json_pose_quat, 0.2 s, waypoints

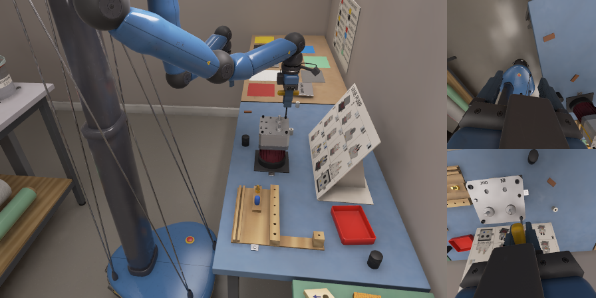R 520 205 1067, -1 0 -100, -9 100 0, 19. L 239 516 1003, 0 0 -100, 88 -47 0, 77. Base. Camera 430 -914 1650, -12 80 -59, 99 12 -3
{"right": {"position": [0.520, 0.205, 1.067], "rotation": [0.005, 0.043, -0.999, 0.001], "gripper": 0.019}, "left": {"position": [0.239, 0.516, 1.003], "rotation": [0.001, 0.857, 0.515, -0.001], "gripper": 0.077}, "base": [0.000, 0.000, 0.000]}

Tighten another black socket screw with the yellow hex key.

{"right": {"position": [0.520, 0.206, 1.067], "rotation": [0.005, -0.090, -0.996, 0.000], "gripper": 0.000}, "left": {"rotation": [0.004, 0.859, 0.512, 0.000]}, "base": [0.000, 0.001, 0.001]}
